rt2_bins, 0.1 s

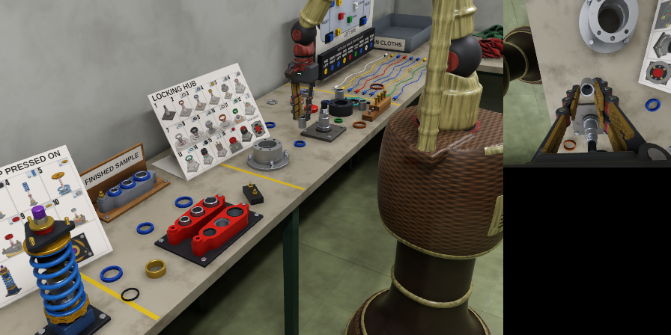R 498 108 142, 0 1 -100, 97 25 1, 26. Base. Camera -621 1229 799, 69 -54 -48, -64 -77 -5

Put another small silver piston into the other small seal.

0 114 141 128 128 128 128 222 128 128 128
